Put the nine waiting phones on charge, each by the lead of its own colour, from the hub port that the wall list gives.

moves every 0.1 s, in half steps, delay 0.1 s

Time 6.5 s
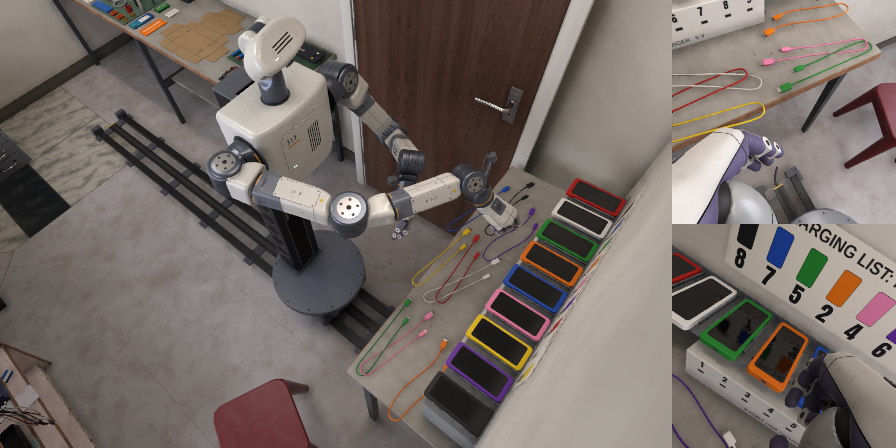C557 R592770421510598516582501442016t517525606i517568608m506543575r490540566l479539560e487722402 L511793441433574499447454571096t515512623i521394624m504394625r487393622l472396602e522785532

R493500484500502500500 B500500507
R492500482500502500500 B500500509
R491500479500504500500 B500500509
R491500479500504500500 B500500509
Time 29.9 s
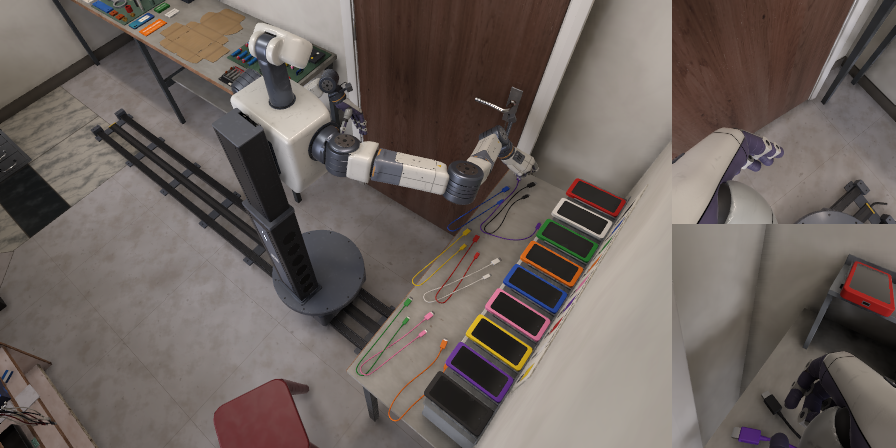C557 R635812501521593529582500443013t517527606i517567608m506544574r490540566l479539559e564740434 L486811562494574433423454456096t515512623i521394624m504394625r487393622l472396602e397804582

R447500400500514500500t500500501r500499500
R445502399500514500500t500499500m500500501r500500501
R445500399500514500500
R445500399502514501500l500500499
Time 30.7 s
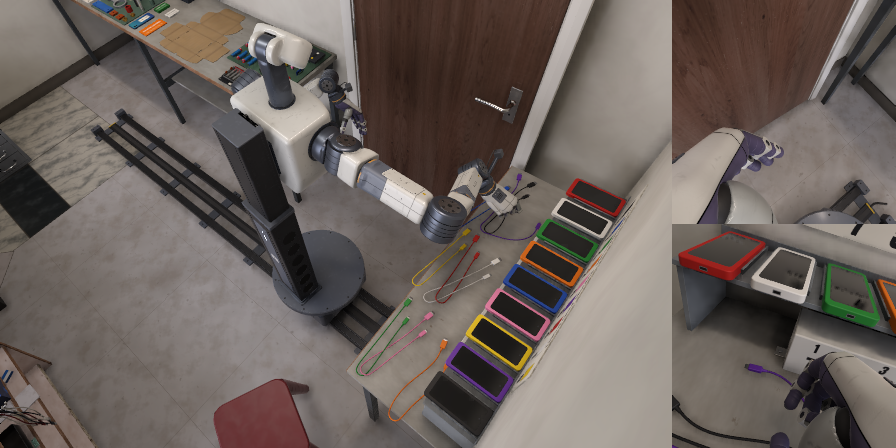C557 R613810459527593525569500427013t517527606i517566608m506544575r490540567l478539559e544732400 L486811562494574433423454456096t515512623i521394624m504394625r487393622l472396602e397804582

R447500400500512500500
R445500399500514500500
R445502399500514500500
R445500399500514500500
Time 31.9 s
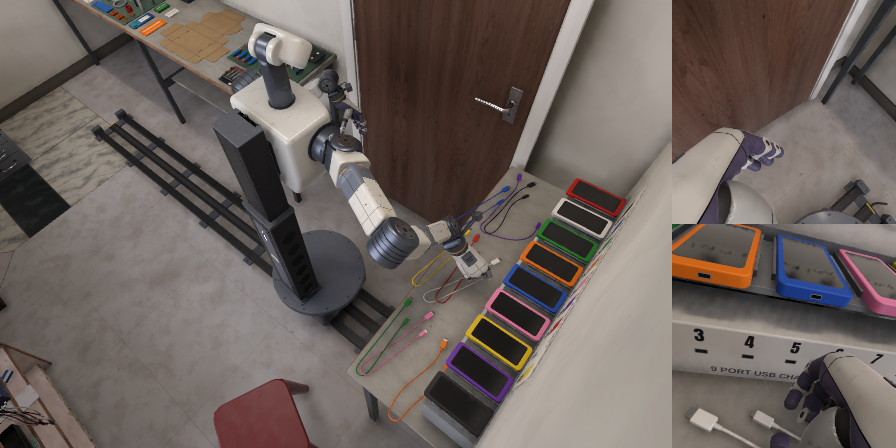C557 R586820408533592519550500413013t517527606i517566608m506544575r490540567l478539559e513721380 L487811562494574433423454456096t515512623i521394624m504394625r487393622l472396602e397804582

hold
R503504499500502500500
R516528493499508502500
R526550487499514502500
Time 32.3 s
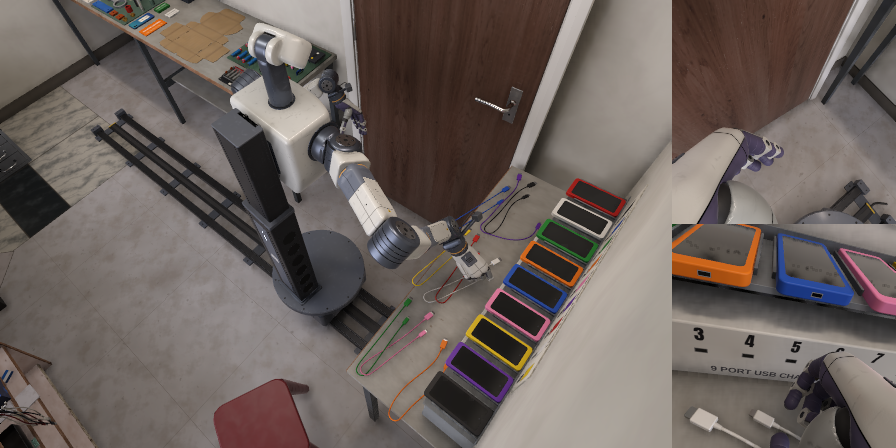C557 R587820408533592519549500413013t517527606i517566608m506544575r490540567l478539559e513721380 L486811562494574433423454456096t515512623i521394624m504394625r487393622l472396602e397804582

R525554489500512500500
R514546492500508500500
R505534496
R501524498500502500500
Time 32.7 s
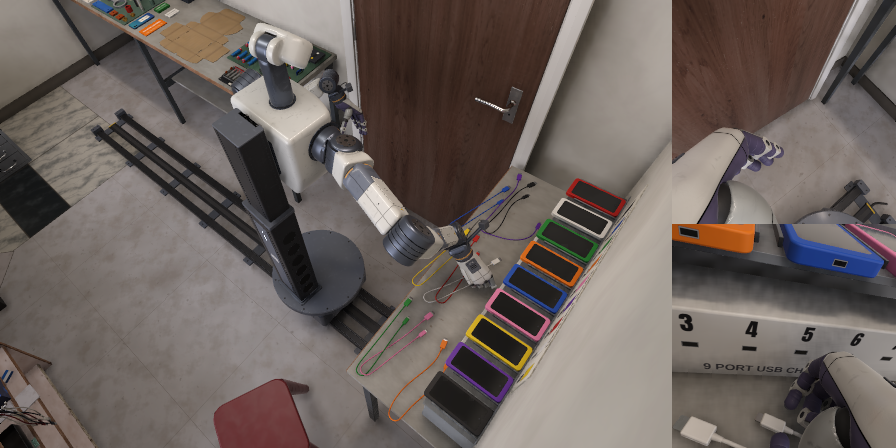C557 R591830406534593516542500409013t517527606i517566608m506544575r490540567l478539559e523726384 L487811562494574433423454456096t515512623i521394624m504394625r487393622l472396602e397804582

R500514500
hold
Rt500500501
hold
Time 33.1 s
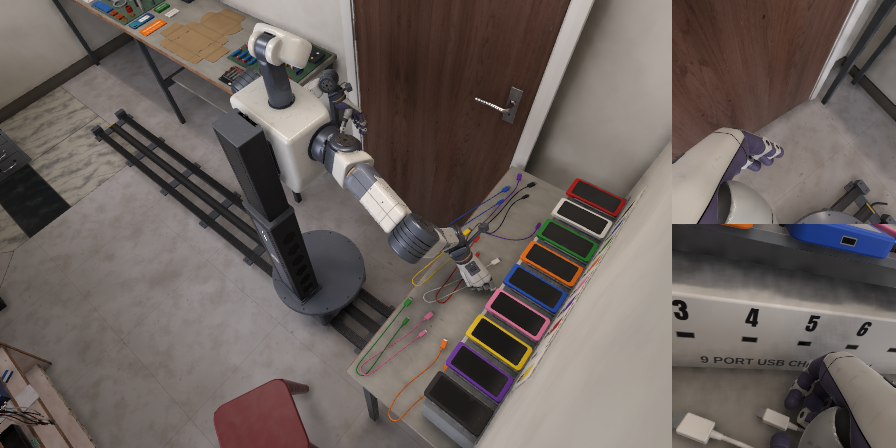C557 R591833406534593515542500409013t518527606i517566607m506544575r490540567l478539559e526727385 L486811562494574433423454456096t515512623i521394624m504394625r487393622l472396602e397804582

Rt500504501i501495501
hold
Rt500505500
Ri500495500
Ri500495500
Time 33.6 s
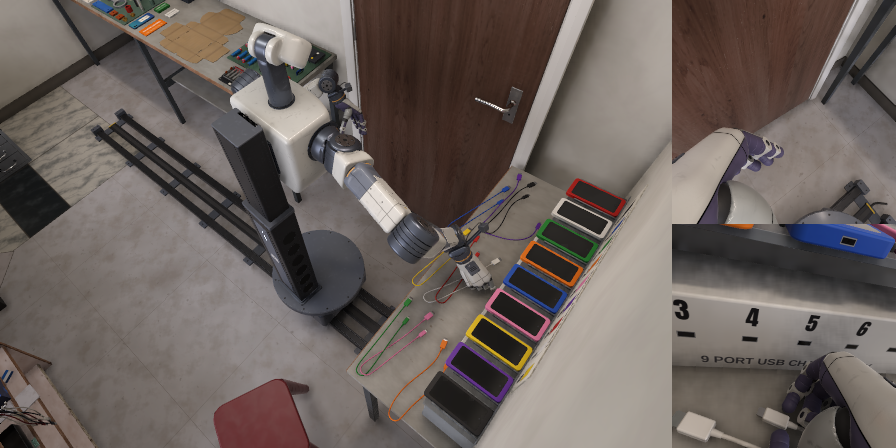C557 R591833406534593516542500409007t518530606i518562608m506544575r490540567l478539559e526727385 L486811562494574433423454456096t515512623i521394624m504394625r487393622l472396602e397804582

Rt499503500i500495500
Rt499503500i500495500
Rt499504500i500495500
Rt500501499i501498499m500500499r500500499
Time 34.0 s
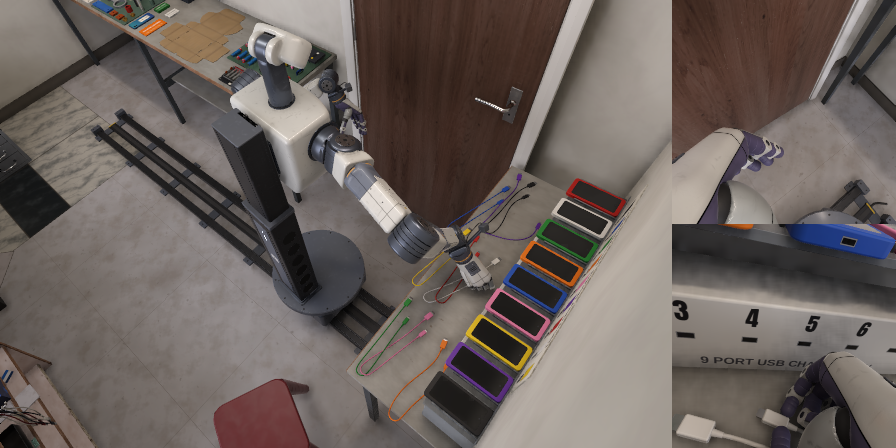C557 R591833406534593515541500409002t518533607i518557608m506543575r490540567l478539559e526727385 L486811562494574433423454456096t515512623i521394624m504394625r487393622l472396602e397804582

Rt500504498i501495497m500500497r500500497l501500498
Rt501508496i502492495
Rm500500497r500500497l501501497
Rm500500497r500500497
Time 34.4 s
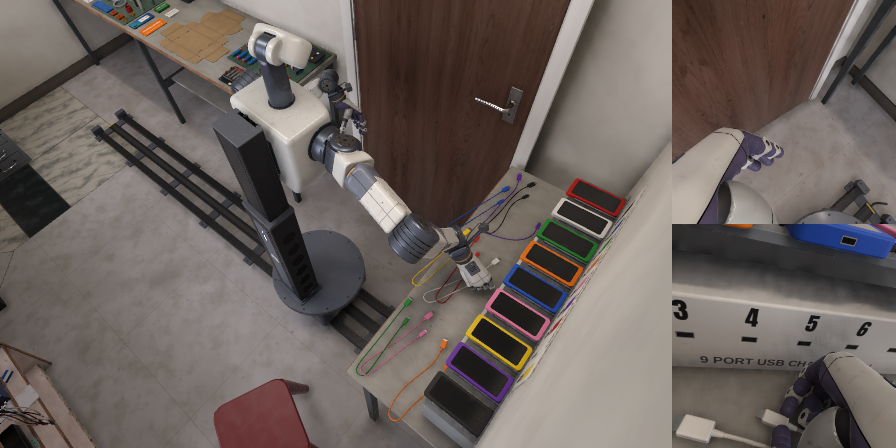C557 R591833406534593515541500409001t518534606i519557608m506544572r490540564l479539557e526727385 L486811562494574433423454456096t515512623i521394624m504394625r487393622l472396602e397804582

R500498500m500500497r500500497l501500498
R500492500m500500497r500500497l500500498
R502484501t500506497i501492496m500500497r500500497l500500498
R499476502t499504499i500495498m500500497l500500498
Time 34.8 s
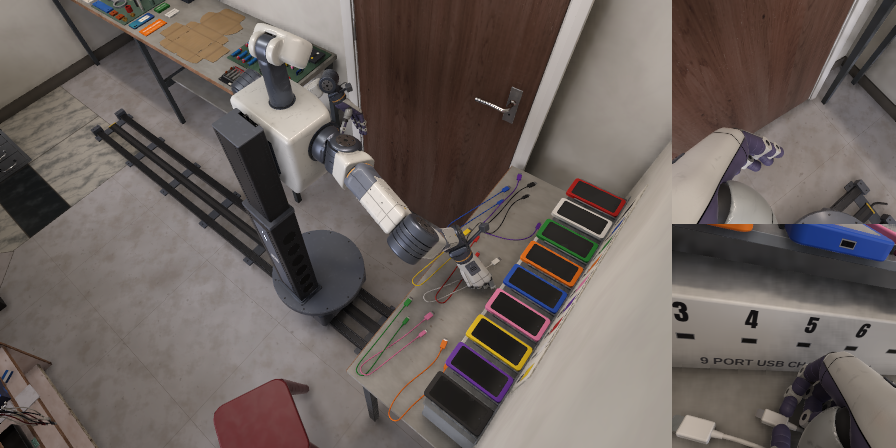C557 R591832406534593516542500409001t519534606i520557608m506544568r490540561l479540555e525727385 L487811562494574433423454456096t515512623i521394624m504394625r487393622l472396602e397804582

R498466499t500503499m500500497r500501498l500501498
R500462500t500503499m500501498
R500474500
Rr499502499
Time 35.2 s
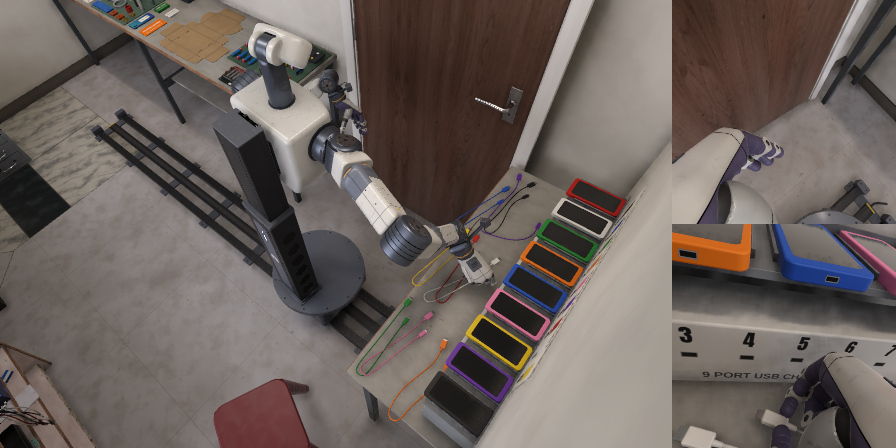C557 R591826406534593516542500409002t518534606i519557608m506544565r490541558l479541552e521724383 L486811562494574433423454456096t515512623i521394624m504394625r487393622l472396602e397804582

hold
hold
hold
R501462510500504500500e478496490
R500424521500508500500e466490487
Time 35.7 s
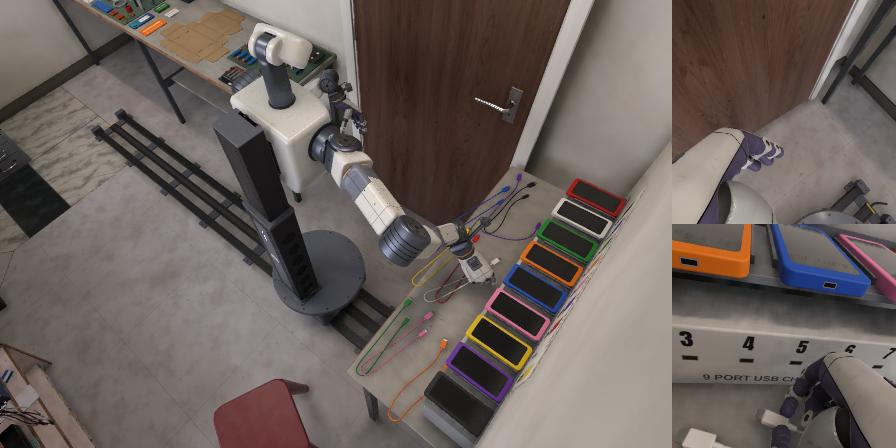C557 R591825406534593515541500409002t518534606i519557608m506545565r490542558l479541552e520724382 L486811562494574433423454456096t515512623i521394624m504394625r487393622l472396602e397804582

R498402527500508500500e462486485 Le500500500
R500400528499508502500t500504498e468490488
R504396530500510500500t500505498i501494497m500500499r500500499
R505406528500510500500t500506497i501493496r500501499l500501499
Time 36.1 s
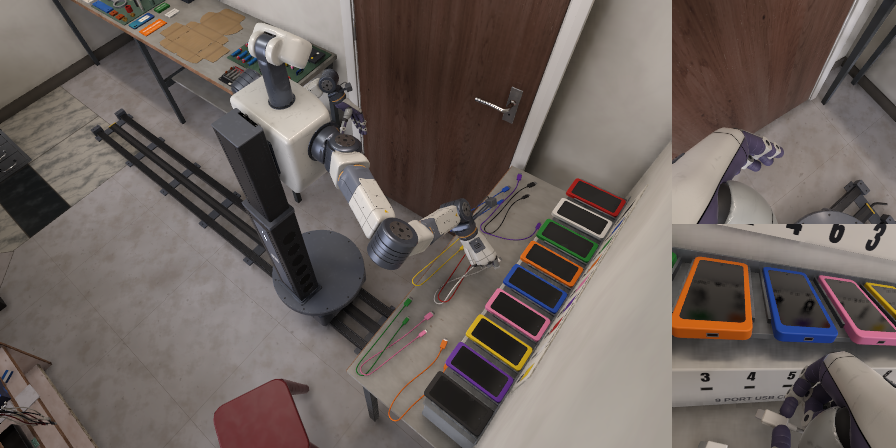C557 R591804411535593513535500407002t518534606i519557608m506545565r490542558l479541552e512722379 L486811562494574433423454456096t515512623i521394624m504394625r487393622l472396602e397804582

R503440518500506500500t500507497
R500478507t500508496i501492495m500500499r500501499
Ri502491495
hold
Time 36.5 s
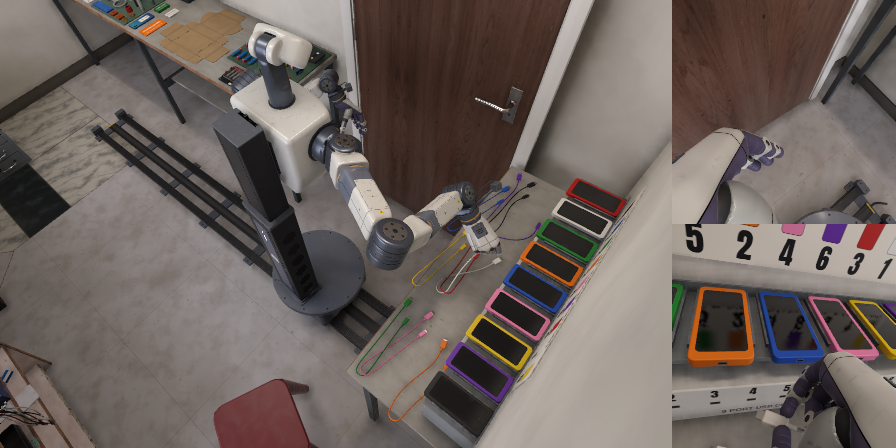C557 R591794414535593512532500405002t517534606i518557608m506545563r490543557l478542551e511721379 L486811562494574433423454456096t515512623i521394624m504394625r487393622l472396602e397804582

hold
hold
hold
R502502501
hold
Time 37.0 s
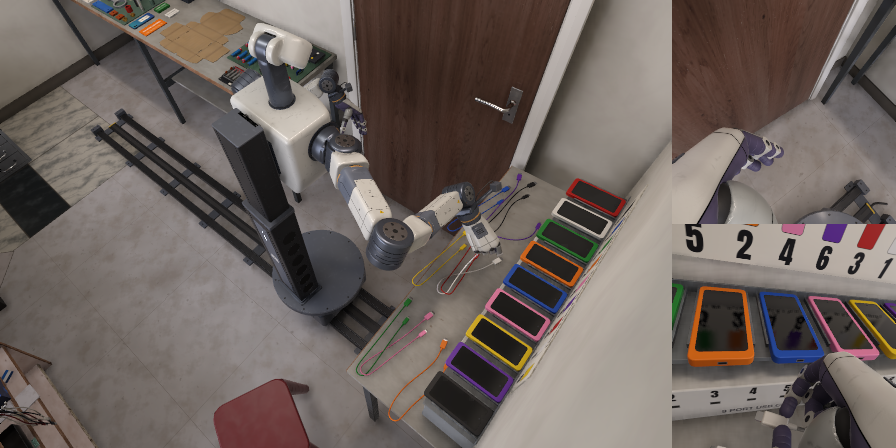C557 R591794414535593512532500405002t517534606i519556609m506545563r490543556l478542551e511721379 L486811562494574433423454456096t515512623i521394624m504394625r487393622l472396602e397804582

hold
hold
R497500498500502500500 B500500501
R492500493 B500498504
R486500488500504500500 B500496507
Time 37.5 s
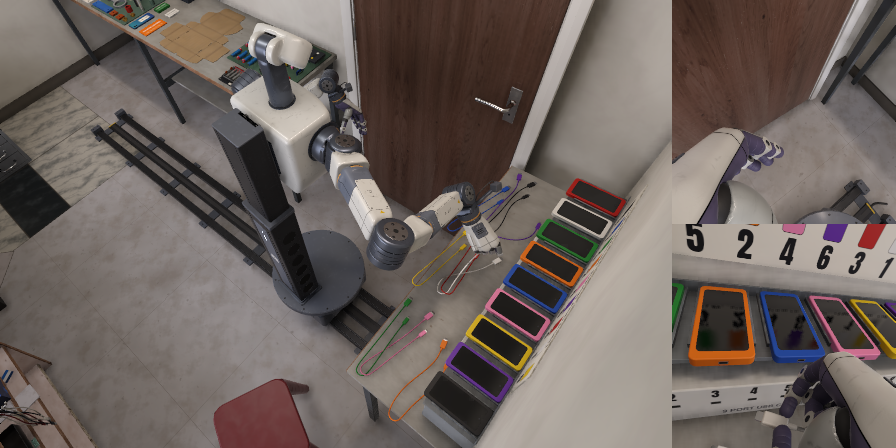C557 R591794415535593512532500405002t517534606i519556609m506545563r490543556l478542551e511721379 L486811562494574433423454456096t515512623i521394624m504394625r487393622l472396602e397804582

R480500482500504500500 B501494511
R473500478500506500500 B501493514
R468500475500506500500 B500492517
R464500470500508500500 B500491520
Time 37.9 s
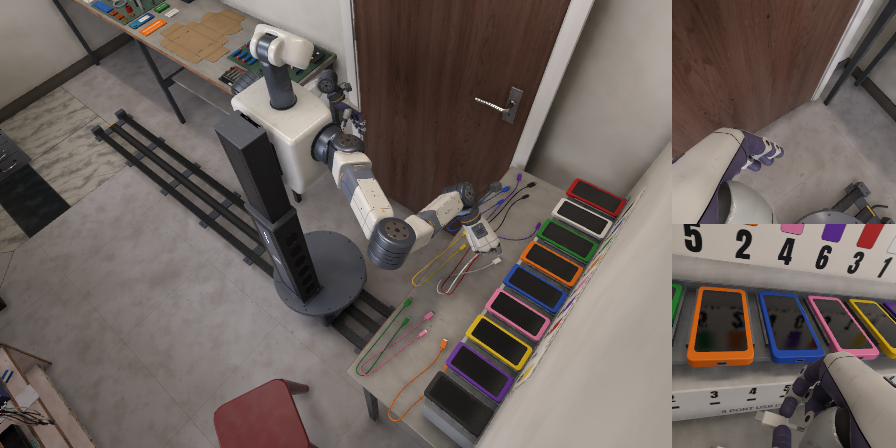C557 R591794414535593512531500405002t517534606i519556609m506545563r490543556l478542551e512720379 L486811562496574433424454453096t515512623i521394624m504394625r487393622l472396602e396804580

R462500466500508500500 B501490522
R462500466499510502500 B501489522
R461502468499510502500e458494490 B500489522
R461500468500510500500 B500489522
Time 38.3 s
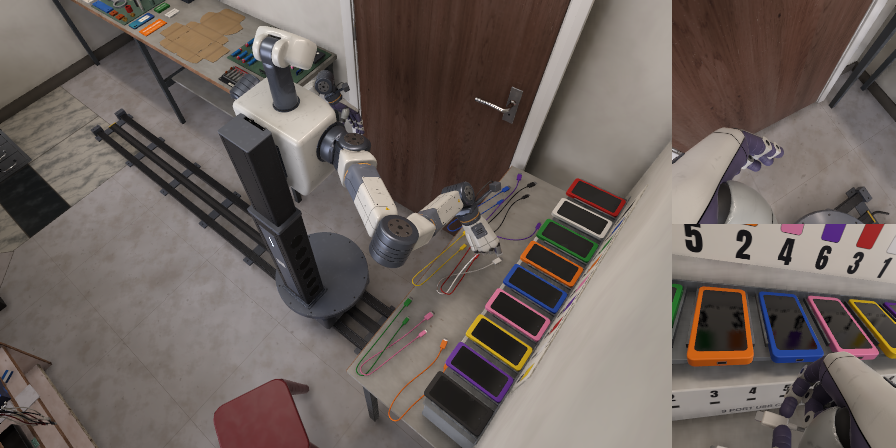C557 R591794414535593511532500405002t517534606i519556609m506545563r490543556l478542551e513717379 L484811562500574433427454449096t515512623i521394624m504394625r487393622l472396602e393804574

R462498469500508500500 B500490521
R468500475500506500500 B500491518
R475502479500506500500 B500492516
R479500484500506500500 B500494513
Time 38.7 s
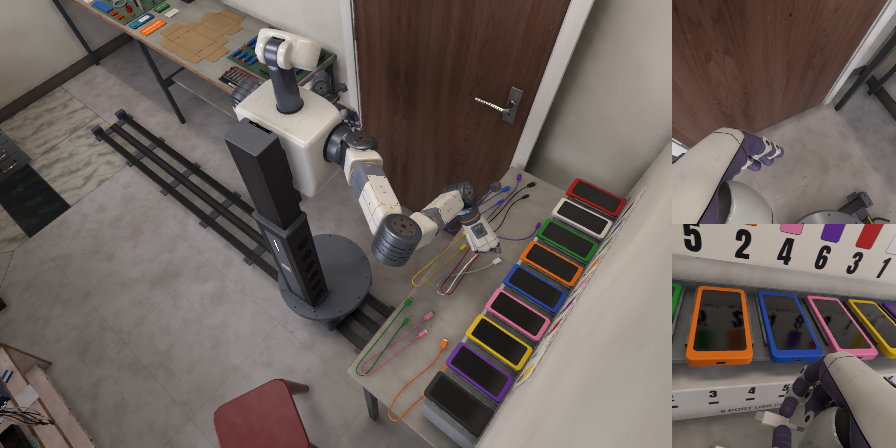C557 R591794414535593511532500405002t517534606i519556609m506545563r490543556l478542551e515716379 L483811562504574433431454445096t515512623i521394624m504394625r487393622l472396602e391804569

R485500487 B499496510
R489500491500502500500 B499497506
hold
hold
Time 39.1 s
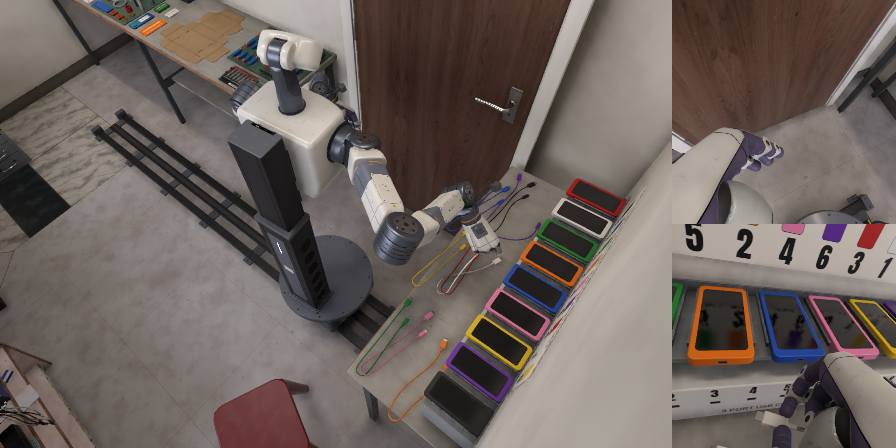C557 R591794414535593511532500405002t517534606i519556609m506545563r490543556l478542551e516714379 L481811562506574433432454443096t515512623i521394624m504394625r487393622l472396602e390804566

R502500501
hold
hold
hold
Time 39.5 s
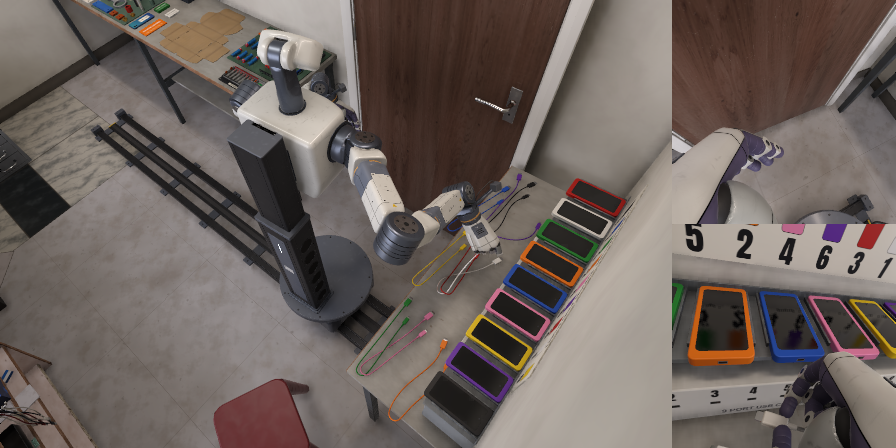C557 R591794415535593511532500405002t517534606i519556609m506545563r490543556l478542551e516714379 L482811562506574433432454443096t515512623i521394624m504394625r487393622l472396602e390804566

hold
hold
R500498500
R503492499498500499500
